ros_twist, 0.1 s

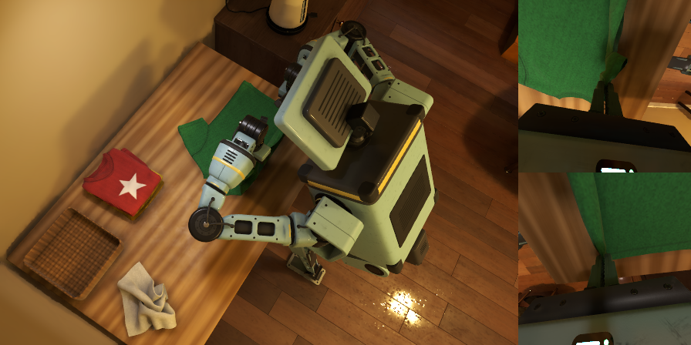R 394 -144 57, -10 -2 -99, 99 3 -10, 3. L 391 140 114, -7 -1 -100, -100 6 7, 4. Base. Camera 162 667 1412, 13 -36 -92, -82 -56 10

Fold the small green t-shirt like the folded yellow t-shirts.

right_twist: {linear: {x: -0.020, y: 0.011, z: -0.001}, angular: {x: 0.00, y: 0.00, z: 0.00}}
right_gripper: {position: 0.000}
left_twist: {linear: {x: -0.018, y: 0.012, z: 0.007}, angular: {x: 0.00, y: 0.00, z: 0.00}}
left_gripper: {position: 0.006}
cmd_vel: {linear: {x: 0.024, y: -0.011}, angular: {z: 0.00}}
